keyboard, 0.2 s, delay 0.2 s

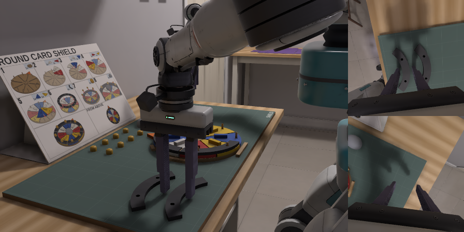R 71 255 1255, 1 100 0, 17 0 99, 71. L 0 327 592, 0 100 0, -90 0 43, 43. Base. Camera 359, -1 29 96, 100 2 0

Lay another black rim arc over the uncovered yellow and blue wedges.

L> x20
